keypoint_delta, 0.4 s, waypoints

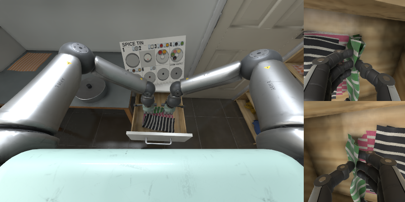R 119 686 356, 0 96 27, -3 27 -96, 0, tips 0 -8 144, 23 12 146, 0 9 146, -23 11 146. L -24 687 359, -1 97 26, 3 -26 97, 0, tips 0 10 145, 23 -11 146, 0 -8 145, -23 -11 147. Base. Head 0 58. Camera 1374, 0 85 53, 100 0 0

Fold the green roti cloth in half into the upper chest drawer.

R500515481500507483500504482t500502499i500500500m500493497r500500500 L500516480499504483499502482t500497499i500500501m500505498r500500500 E501500
